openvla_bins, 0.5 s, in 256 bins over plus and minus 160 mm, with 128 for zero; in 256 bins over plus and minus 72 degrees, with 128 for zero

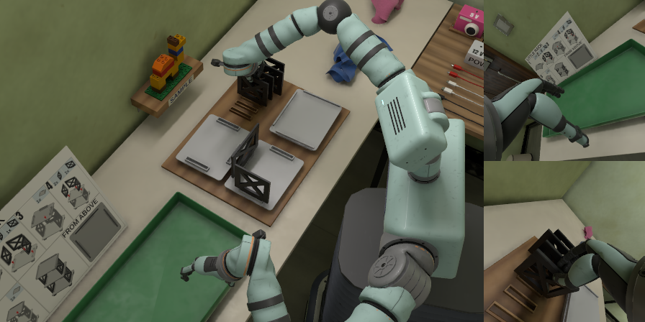R 35 -260 1838, 4 51 86, 54 -73 41, 13, tips 12 27 104, 18 52 105, 3 52 105. L -72 261 1325, -1 58 82, 98 18 -12, 81, tips 13 10 103, 18 -89 104, 3 -90 105. Base. Camera 1478, 1 -58 -82

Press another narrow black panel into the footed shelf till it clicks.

128 130 131 128 127 128 32 128 129 128 128 126 128 128 126 128 128 128 128 128 128 128 255 128 128 128 128 128 128 128 128 128 128 128 128
